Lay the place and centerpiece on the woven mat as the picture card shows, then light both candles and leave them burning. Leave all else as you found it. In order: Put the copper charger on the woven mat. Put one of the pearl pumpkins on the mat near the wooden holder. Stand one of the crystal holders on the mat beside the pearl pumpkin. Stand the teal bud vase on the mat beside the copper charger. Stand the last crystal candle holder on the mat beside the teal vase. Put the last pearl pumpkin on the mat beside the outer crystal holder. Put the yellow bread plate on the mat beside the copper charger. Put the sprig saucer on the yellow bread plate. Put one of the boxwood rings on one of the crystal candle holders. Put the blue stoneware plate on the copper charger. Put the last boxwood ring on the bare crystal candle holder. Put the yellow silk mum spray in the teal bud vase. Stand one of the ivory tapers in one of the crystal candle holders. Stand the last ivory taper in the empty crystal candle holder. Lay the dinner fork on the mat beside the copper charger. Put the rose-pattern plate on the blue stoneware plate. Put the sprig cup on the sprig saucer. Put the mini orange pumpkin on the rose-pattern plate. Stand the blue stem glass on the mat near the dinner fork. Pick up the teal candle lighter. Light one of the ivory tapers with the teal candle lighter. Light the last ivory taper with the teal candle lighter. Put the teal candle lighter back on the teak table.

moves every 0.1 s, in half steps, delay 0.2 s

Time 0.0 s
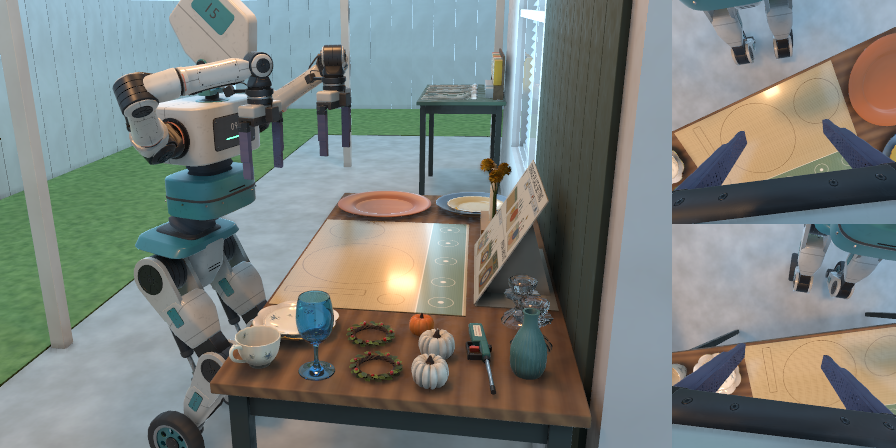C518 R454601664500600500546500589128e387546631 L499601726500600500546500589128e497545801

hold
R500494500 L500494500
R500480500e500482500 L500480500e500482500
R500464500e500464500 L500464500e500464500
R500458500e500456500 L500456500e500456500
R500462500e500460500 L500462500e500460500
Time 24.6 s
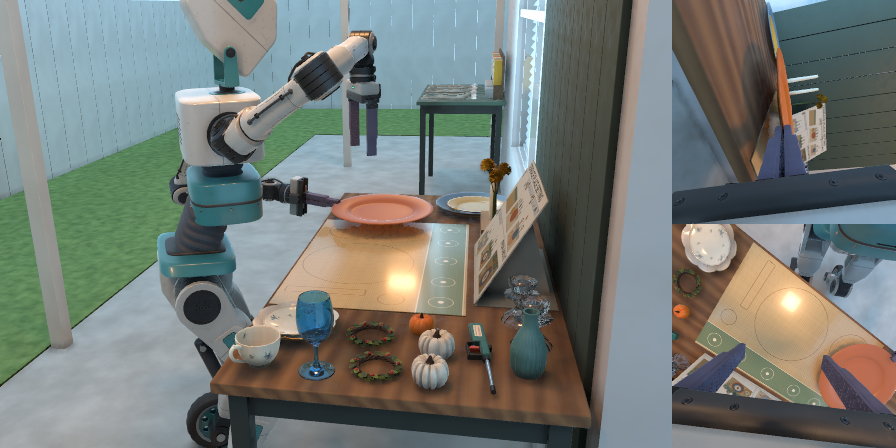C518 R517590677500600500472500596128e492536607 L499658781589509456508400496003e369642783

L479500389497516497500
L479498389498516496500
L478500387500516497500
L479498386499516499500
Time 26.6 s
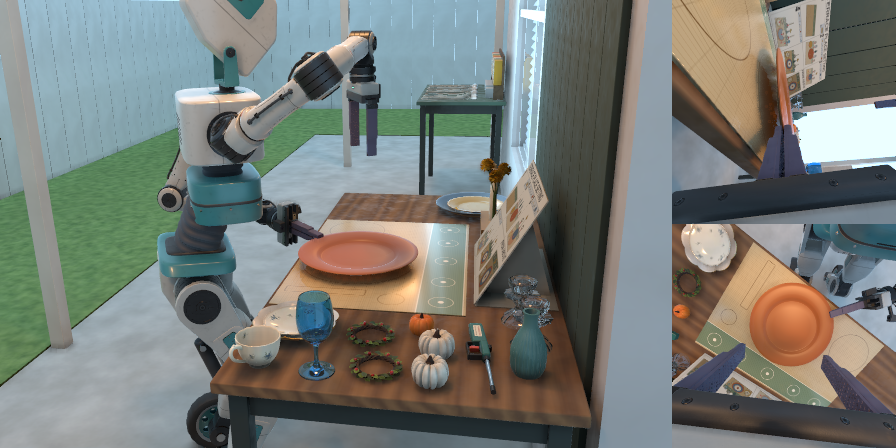C518 R517590677500600500472500596128e492536607 L487664711569510428507400493003e367643768

hold
hold
L500500500
hold
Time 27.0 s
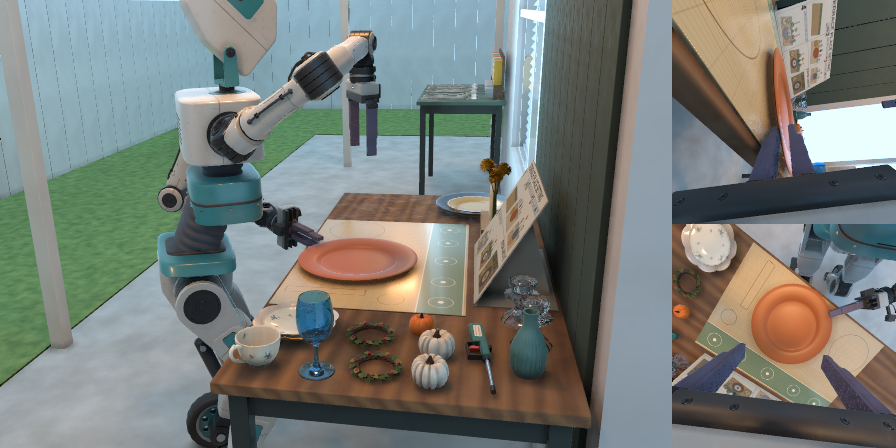C518 R517590677500600500472500596128e492536607 L486666711568511428507401492016e367643768

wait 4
L500502500
L501504501
hold
hold
L500506500506500506500
L499506501509500508500
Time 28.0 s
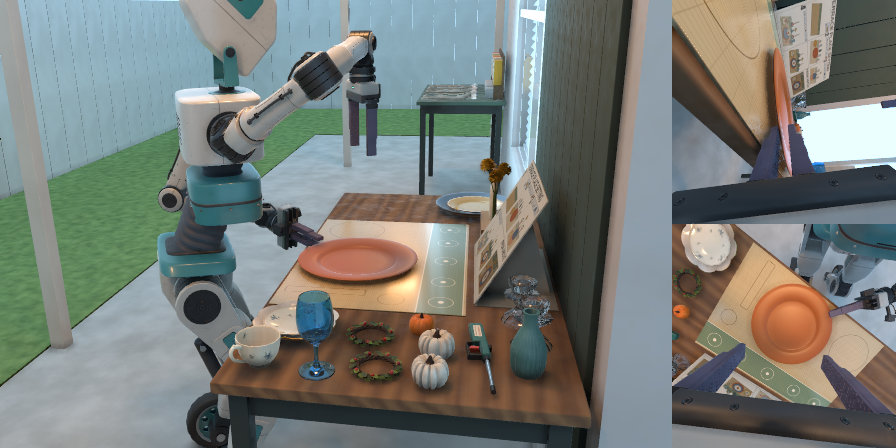C518 R517590677500600500472500596128e492536607 L486666711568510428507401493015e367643768

L490506510507500507500
L482504519
L477502527
L475500529
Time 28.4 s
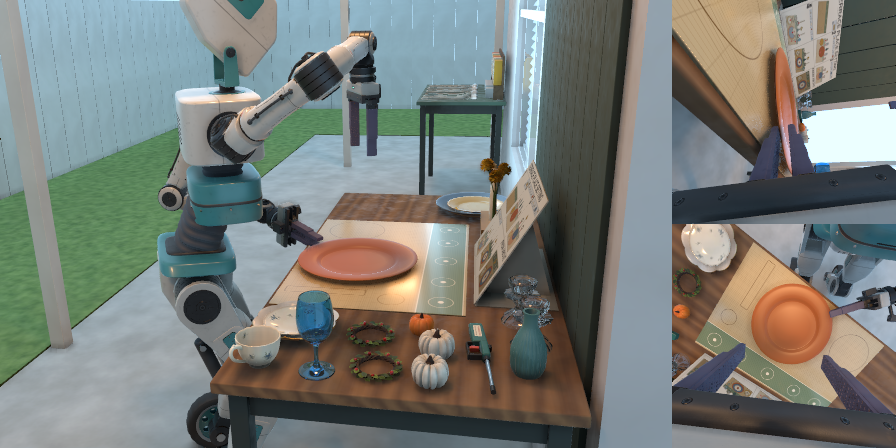C518 R517590676500600500472500596128e492536607 L486666712568516428511401488015e367643770

L475492532503500500500
L478484534506502500500
L494484544510506496500
L511488558517512491500
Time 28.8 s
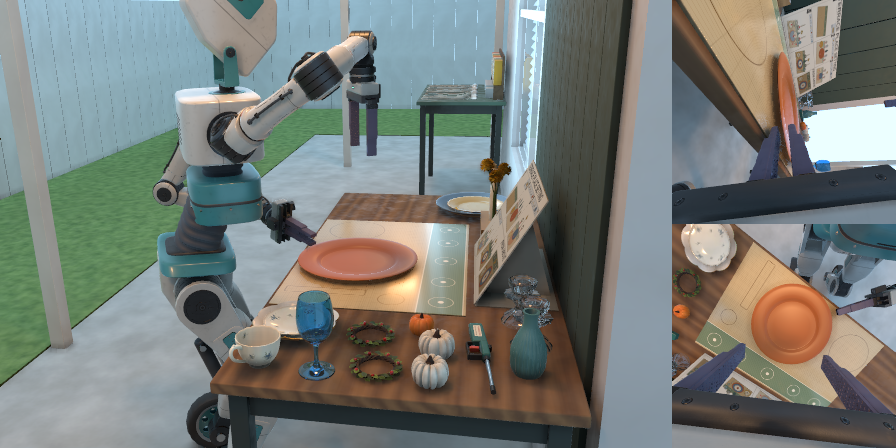C518 R517590677500600500472500596128e492536607 L480664719568518429511402486016e361638776

L523486572522516488500
L526484583525518485500e543500568
L523484591526516484500e538494564
L519480596529512484500e528486563
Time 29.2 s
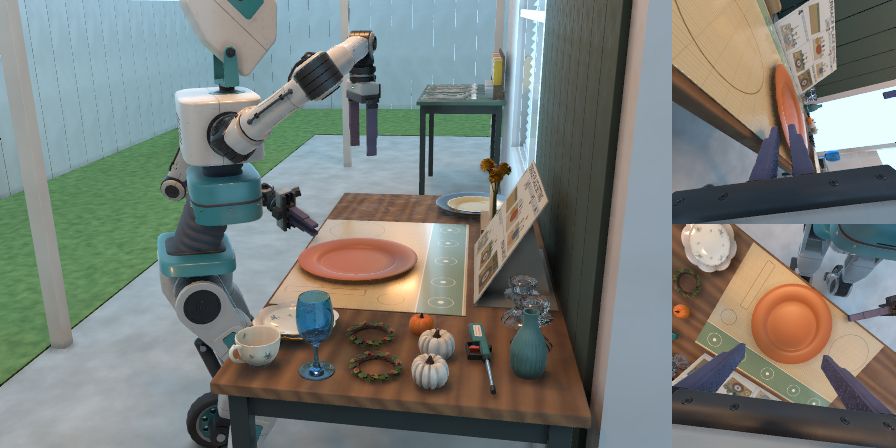C518 R517590677500600500472500596128e492536607 L484661735561524425501405470016e367638790

L514478599531508482500
L505476602529506481500
L498474603526502481500
L494472602526498481500
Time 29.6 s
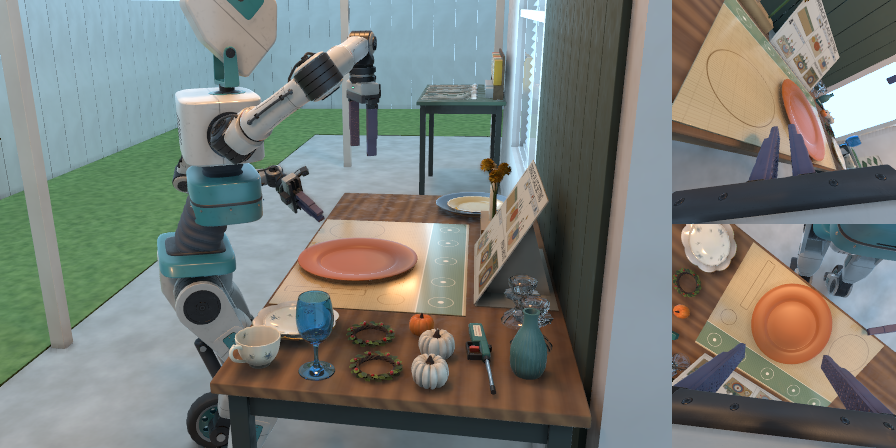C518 R517590677500600500472500596128e492536607 L486656757559533427486415450016e371633802

L490472601526494481500
L485470599525492480500
L484470601525492480500
L484470604525494480500
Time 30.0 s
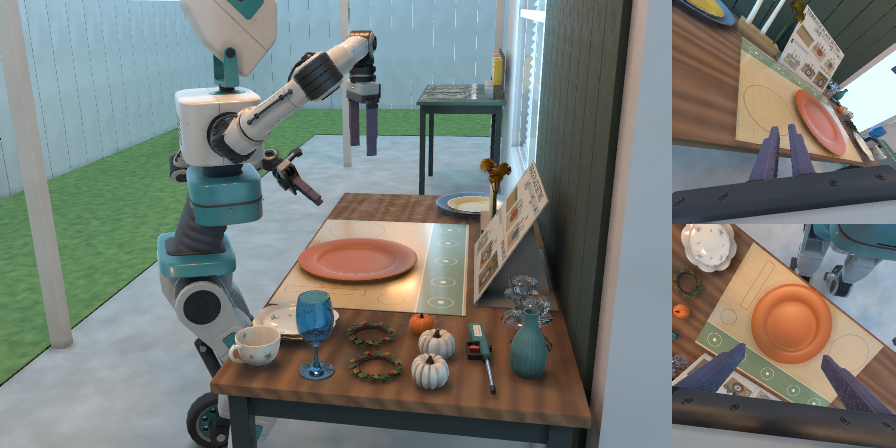C518 R517590677500600500472500596128e492536607 L484650779567538436477429433016e365627805

L484470604525494480500
L485470602525492480500
L483470599526490481500
L478470598526488481500
